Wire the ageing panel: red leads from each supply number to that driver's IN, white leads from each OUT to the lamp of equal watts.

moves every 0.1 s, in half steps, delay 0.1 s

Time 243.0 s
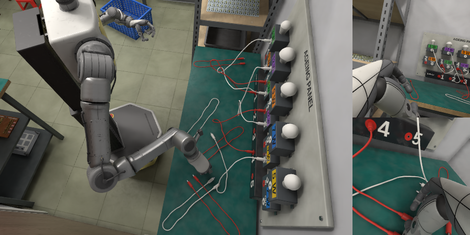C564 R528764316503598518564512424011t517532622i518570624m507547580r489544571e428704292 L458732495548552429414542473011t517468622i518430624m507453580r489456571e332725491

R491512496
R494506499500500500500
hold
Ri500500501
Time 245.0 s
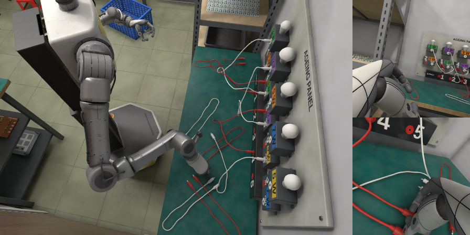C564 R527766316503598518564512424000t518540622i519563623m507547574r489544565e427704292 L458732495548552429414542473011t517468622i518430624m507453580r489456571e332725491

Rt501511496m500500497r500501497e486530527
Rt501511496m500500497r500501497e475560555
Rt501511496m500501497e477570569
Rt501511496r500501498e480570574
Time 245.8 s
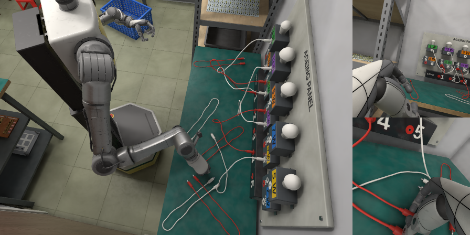C564 R527766316503598518564512424000t518540622i519563623m507548568r489546560e421727318 L458732495548552429414542473011t517468622i518430624m507453580r489456571e332725491

Rt501511496
Rt501511496
Rt501511496
Rt501511496
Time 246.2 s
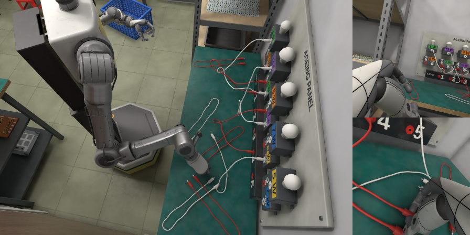C564 R527766316503598518564512424000t518540622i519563623m507549568r489546560e421728320 L458732495548552429414542473011t517468622i518430624m507453580r489456571e332725491

Rt501511496
R497494499t501511496
R496486500500504500500t501511496
R490482499500514500500t501511496
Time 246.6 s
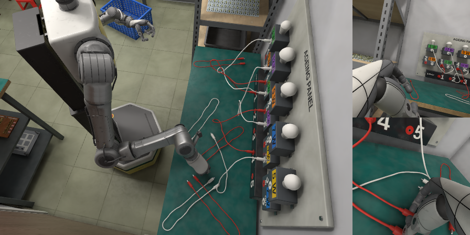C564 R526765316503598518563512423000t518540622i519562622m507549568r489546560e422728320 L458732495548552429414542473011t517468622i518430624m507453580r489456571e332725491

R485484498497524499500t501511496
R478490499497532499500t501511496i502490496
R474496500497536499500t501511496
R473498498497538499500t501511496
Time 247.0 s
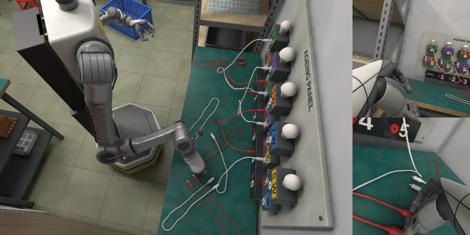C564 R522763315508598516544511411000t518540622i519562623m507549568r489546560e421732327 L458732495548552429414542473011t517468622i518430624m507453580r489456571e332725491

R473498498497538499500t501511495
R474500500496538500500t501511495
R474500500496538500500t501511495e509514534
R474498500498538501500t501511495e510512531
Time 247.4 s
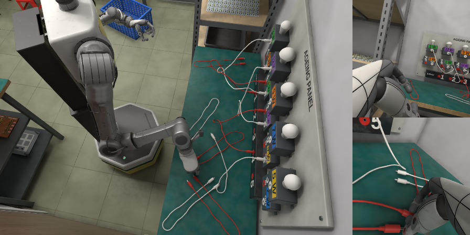C564 R517763315512599511520509403000t518540622i519562623m507549568r489546560e421735334 L458732495548552429414542473011t517468622i518430624m507453580r489456571e332725491

R476498499498538501500t501511496
R476500499496538500500t501511496
R474500500496538500500t501511496
R476500499497536499500t501511495
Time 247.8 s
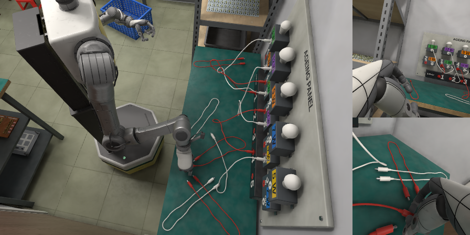C564 R512762314515599505488506401000t518540622i519562623m507549568r489546560e424738344 L458732495548552429414542473011t517468622i518430624m507453580r489456571e332725491

R477502498498532501500t501508497i501492497
R486510500498522501500t500503499i500497499
R493516500498512501500t500499500i500501500e500502504
R496512498e498500497
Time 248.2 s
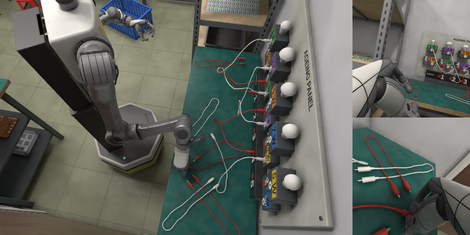C564 R509764314515599501472506404000t518540622i519562623m507549568r489546560e425740349 L458732495548552429414542473011t517468622i518430624m507453580r489456571e332725491

Rt500499500i500501500
Rt500499500i500501500
Rt500497500i500504500
R500496500t499492500i499506500m500499504r500499503
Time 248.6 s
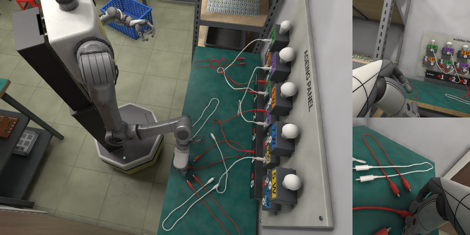C564 R508765314515599501471505405003t518538622i519564623m507549568r489546560e425740349 L458732495548552429414542473011t517468622i518430624m507453580r489456571e332725491

R500490500m500499506r500499506
R500476500500496500500t499496500m500500506
R499466498498492501500m500500507r500499506
R497472499498482504500m500500506r500499505
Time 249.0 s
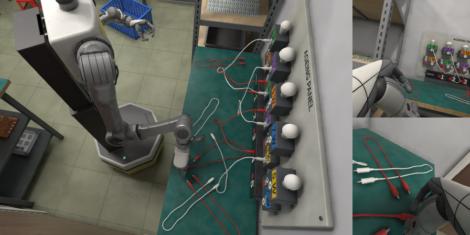C564 R508762314515599501473505404011t517532622i518569623m507548574r489545566e426740348 L458732495548552429414542473011t517468622i518430624m507453580r489456571e332725491

R498484501499472506500m500499505r500498505
R500490500496464505500
R502494499496462505500e469484458
R500494500497462507500m499500501
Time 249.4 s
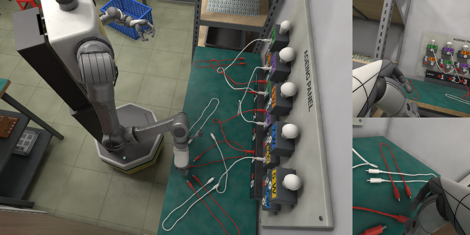C564 R508759314510599501495501400011t517532622i518569623m507547579r489543571e423738343 L458732495548552429414542473011t517468622i518430624m507453580r489456571e332725491

R500494500497462507500
R500494500496462505500m500500501
R500494500496464505500e471478457
R499494498496464505500
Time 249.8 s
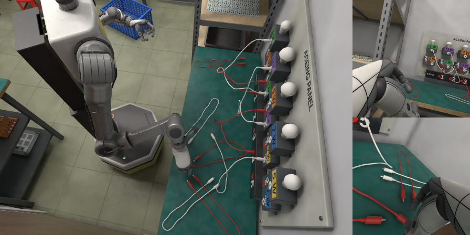C564 R509757314505600499526498404010t517532622i518570623m507547580r489543571e415733331 L458732495548552429414542473011t517468622i518430624m507453580r489456571e332725491

R498494501497462507500
R498494501499462506500
R500494500498462504500
R500494500496464505500
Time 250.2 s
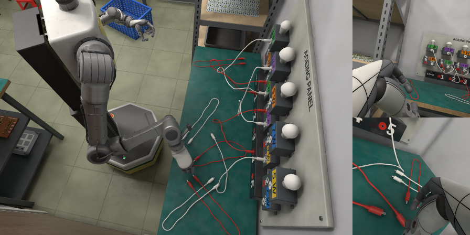C564 R508756314500600498553498415010t517532622i518570623m507547580r489543571e410727322 L458732495548552429414542473011t517468622i518430624m507453580r489456571e332725491

R501494502496464505500e484466451
R501494502497462507500
R500494500497462507500
R498494501496462505500
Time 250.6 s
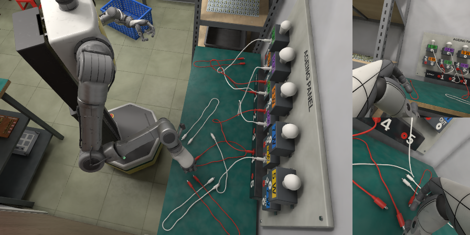C564 R509755314497600494572498431010t517532622i518570623m507547580r489543571e407722314 L458732495548552429414542473011t517468622i518430624m507453580r489456571e332725491

R498494501499464506500
R502494499503464505500
R505496497508464505500
R507498496513466506500
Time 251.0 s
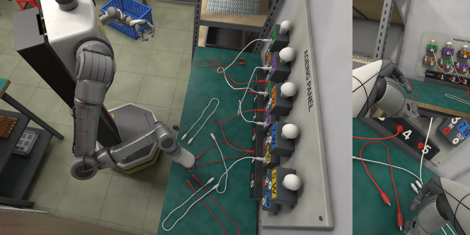C564 R509755314494600493589502454010t517532622i518570623m507547580r489543571e405713305 L458732495548552429414543473011t517468622i518430624m507453580r489456571e332725491

R507498496516468507500
R507498496519468507500
R509498495520468506500
R509498495519468507500
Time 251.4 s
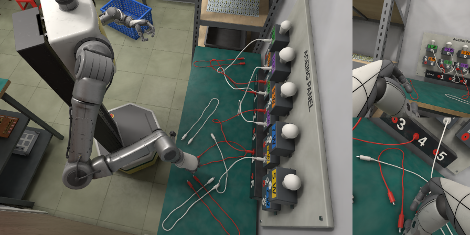C564 R510755313489599504598512482010t517532622i518570623m507547580r489543571e406699292 L458732495548552429414543473011t517468622i518430624m507453580r489456571e332725491

R510498496519468507500e525432449
R510500496519466507500
R510500496519466507500
R509500495518468506500
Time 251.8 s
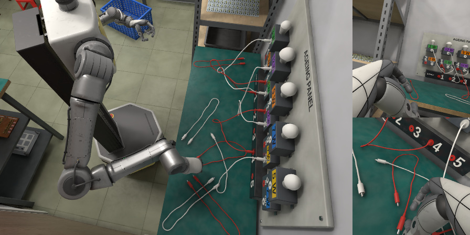C564 R512755313480597514598519509010t517532622i518570623m507547580r489543571e413684282 L458732495548552429414543473011t517468622i518430624m507453580r489456571e332725491

R510498496518468506500
R510498496519468507500
R510500496519468507500
R510500496519468507500e551490495
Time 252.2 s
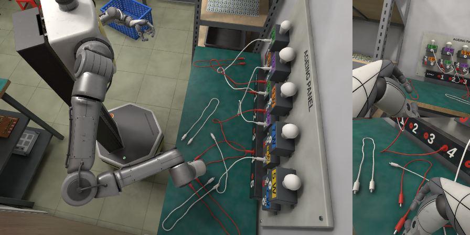C564 R514755312473594520593520532010t517532622i518570623m507547580r489543571e422675277 L458732495548552429414543473011t517468622i518430624m507453580r489456571e332725491

R509498499519466507500
R509498499517466508500
R509500499517468508500
R509500499519468507500
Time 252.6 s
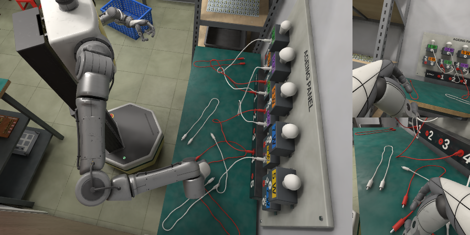C564 R516755311461589525578518559010t517532622i518570623m507547580r489543571e436676277 L458732495548552429414542473011t517468622i518430624m507453580r489456571e332725491

R509498499519466507500
R509498499517466508500
R510498501517466508500
R509500499517466508500
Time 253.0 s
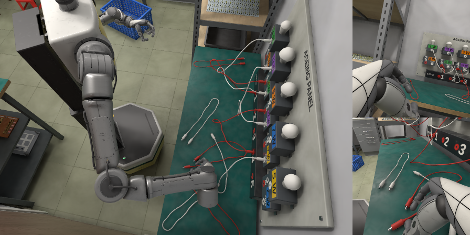C564 R517755311449583525559512579010t517532622i518570623m507547580r489543571e449682281 L458732495548552429414542473011t517468622i518430624m507453580r489456571e332725491

R509500499516468507500
R507500500516468507500
R507500500516468507500
R506500501513472506500
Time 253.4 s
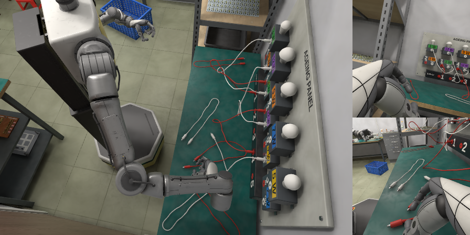C564 R519756310440577522538503592010t517532622i518570623m507547580r489543571e463687288 L458732495548552429414542473011t517468622i518430624m507453580r489456571e332725491

R504500502509480506500
R500498500504490502500
hold
hold
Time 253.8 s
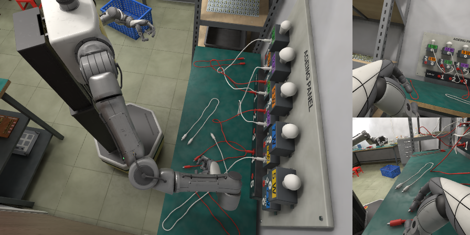C564 R520756310436575520529499596010t517532622i518570623m507547580r489543571e469689291 L458732495548552429414542473011t517468622i518430624m507453580r489456571e332725491

R498498501498500501500
hold
hold
hold
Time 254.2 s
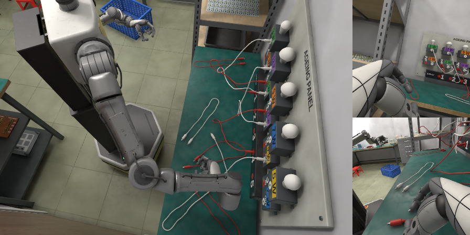C564 R520756310436574519529500596010t517532622i518570623m507547580r489543571e469689291 L458732495548552429414542473011t517468622i518430624m507453580r489456571e332725491

hold
R496498500
R496498500
R496498500
hold
